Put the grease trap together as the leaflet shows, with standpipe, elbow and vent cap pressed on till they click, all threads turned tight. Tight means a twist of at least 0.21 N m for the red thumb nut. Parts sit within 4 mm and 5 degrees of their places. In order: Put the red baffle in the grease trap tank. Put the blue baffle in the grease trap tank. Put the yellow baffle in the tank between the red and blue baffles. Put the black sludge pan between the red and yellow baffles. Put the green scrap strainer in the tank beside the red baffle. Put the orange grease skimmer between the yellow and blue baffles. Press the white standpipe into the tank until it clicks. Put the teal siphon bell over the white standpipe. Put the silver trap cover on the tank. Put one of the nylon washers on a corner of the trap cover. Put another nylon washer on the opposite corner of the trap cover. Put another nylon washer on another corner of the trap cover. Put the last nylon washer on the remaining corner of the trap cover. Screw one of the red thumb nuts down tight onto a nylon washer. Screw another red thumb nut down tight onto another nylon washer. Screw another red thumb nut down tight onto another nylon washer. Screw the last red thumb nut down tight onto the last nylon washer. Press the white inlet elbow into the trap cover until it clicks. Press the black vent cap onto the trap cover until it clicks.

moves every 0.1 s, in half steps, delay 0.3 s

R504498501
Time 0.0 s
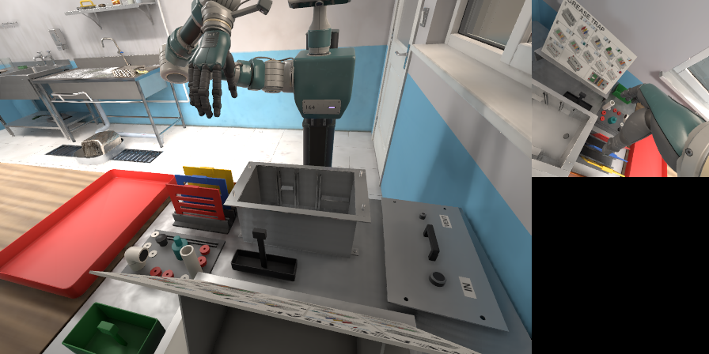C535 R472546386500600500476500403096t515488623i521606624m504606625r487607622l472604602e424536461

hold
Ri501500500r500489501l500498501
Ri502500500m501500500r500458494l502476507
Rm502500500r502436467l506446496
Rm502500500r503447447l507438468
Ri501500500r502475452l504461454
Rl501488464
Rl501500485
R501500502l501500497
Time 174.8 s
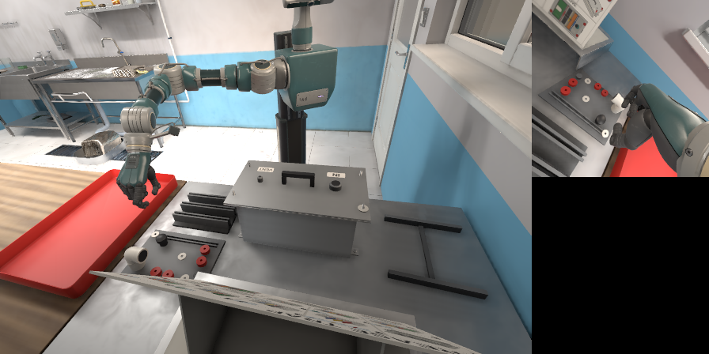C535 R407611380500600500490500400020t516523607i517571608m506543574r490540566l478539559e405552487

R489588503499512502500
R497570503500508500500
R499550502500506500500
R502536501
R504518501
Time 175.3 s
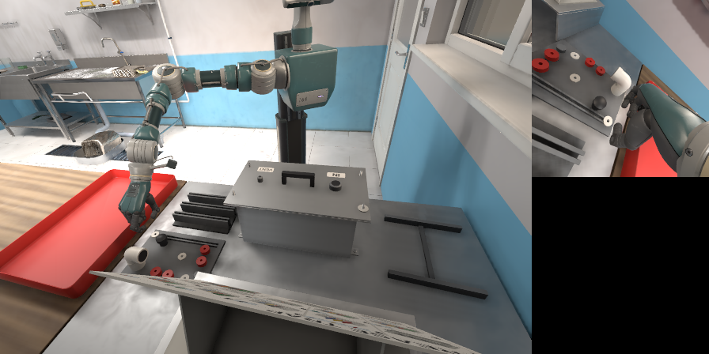C535 R398635381500600500477500403020t516523607i517571608m506543574r490540566l478539559e406553482

hold
hold
R501498502
hold
R503504503
R505514505
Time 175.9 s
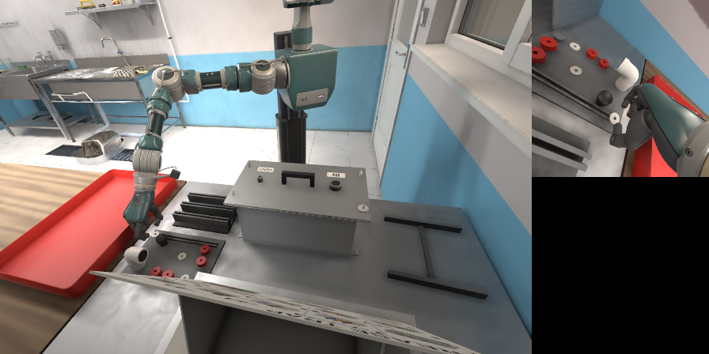C535 R398642381500600500475500403020t516523607i517571608m506543574r490540566l478539559e406555479

R505522505t501505500i500495500
R505524505
R503516503i501495500
R503506503i501495500
Ri501495500
Rt500501500i500495500
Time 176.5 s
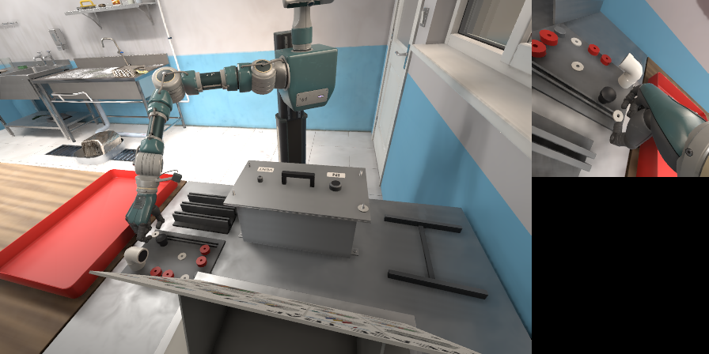C535 R398646382500600500475500403015t517526607i517568608m506543574r490540566l478539559e406556478

Rt500503500i500495500
Rt500500499i500499499
Rt500502498i500498498m500500499r500500499
Rt501503498i501497498m500500497r500500497l501500497
hold
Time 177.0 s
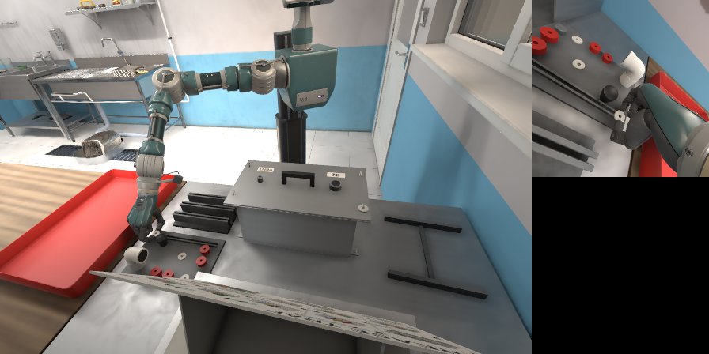C535 R398647382500600500475500403010t517528607i518562608m506543574r490540566l478539559e406556477

R503492503500498500500t500503499i501496499m500500497r500500497
R504480501500496500500m500500497r500500497l501501498
R505460504499490502500i500495498m500500497l501501498
R513440506499480502500m500500497r500500497l500500498
R527430514499470502500m500500497r500501497l500500498e495492534
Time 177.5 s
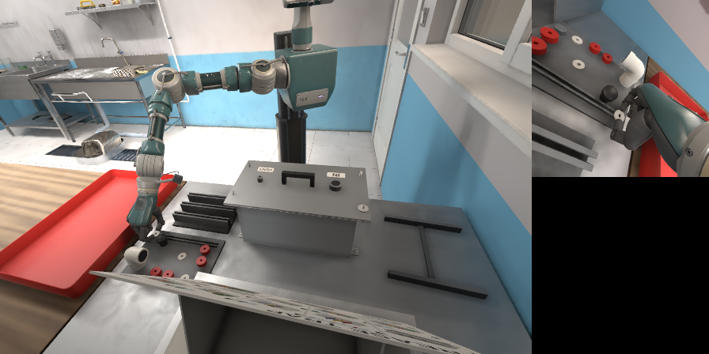C535 R398646382500600500476500403008t518530606i518562608m506543571r490540563l479539556e406556478

R543426518500464500500
R558432524500462500500m500501497
R569438527500460500500t499501499r500501499l500501499
R578446532500460500500
R586452536500460500500
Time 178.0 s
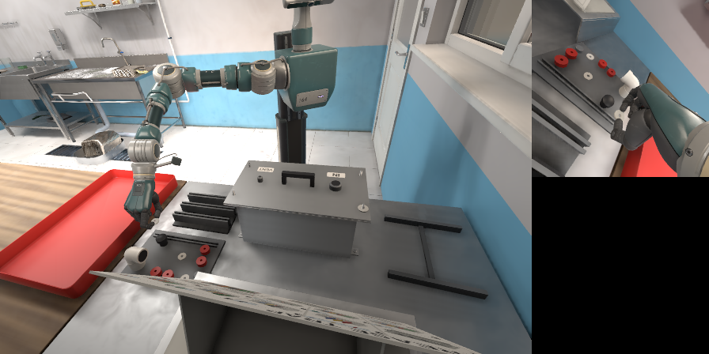C535 R403632384500600500496500400008t518530606i518562608m506544566r490541559l479540553e405553485

R591458538500460500500
R597462539500460500500
R599464540502460501500
R601466540502460501500
R603468541501460498500e499512502
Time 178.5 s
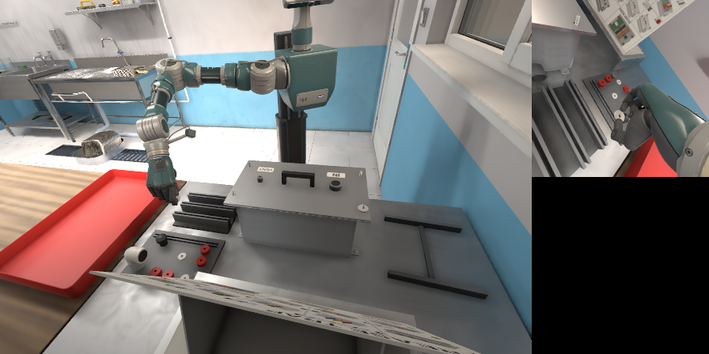C535 R423619392499600499531499405009t518530606i518562608m506545564r490541558l478541553e405550494

R605468541501460498500
R605468541501460498500
R605468541502460501500
R601468540502460501500
R595470539500462500500
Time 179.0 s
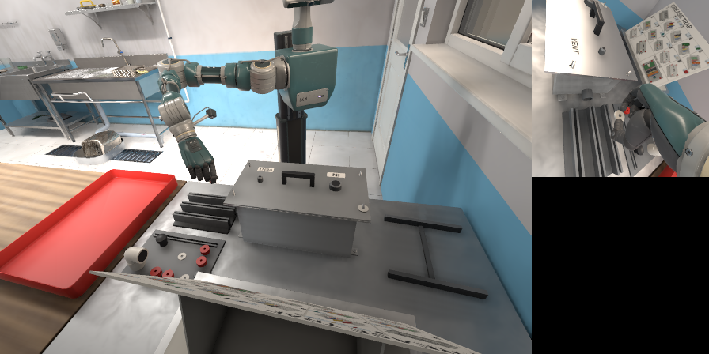C535 R448610402500600499563499422009t518530606i518562608m506544564r490541558l478541552e405551497

R578480532501470498500
R554492521501480498500
R530500512501488498500
R513502506
Ri501494497r499501499
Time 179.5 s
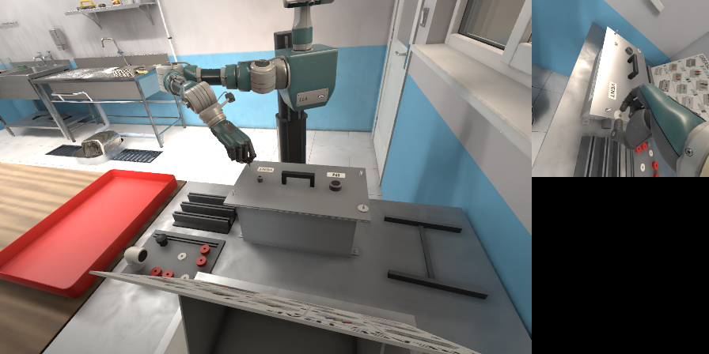C535 R472602412500600499585500447009t518530606i518562608m506545564r490541558l478541552e405552491

hold
hold
R499506502
R499514502
R500520500
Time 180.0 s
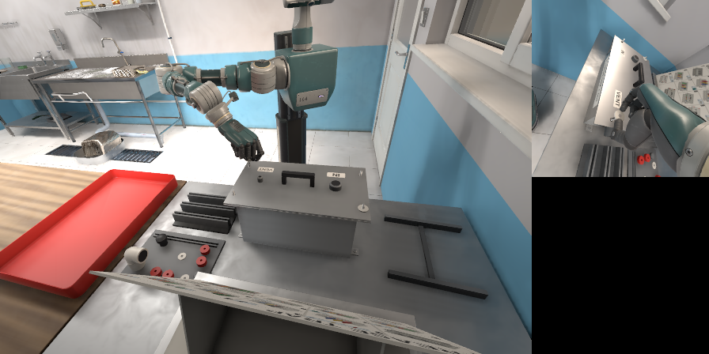C535 R476603414501600500588499452009t518530606i518562608m506545564r490542557l478541552e405553489

R502520501
R502520501
R501518502i501496497
R501514502t499500500i500498499
Rt500499500i500501500
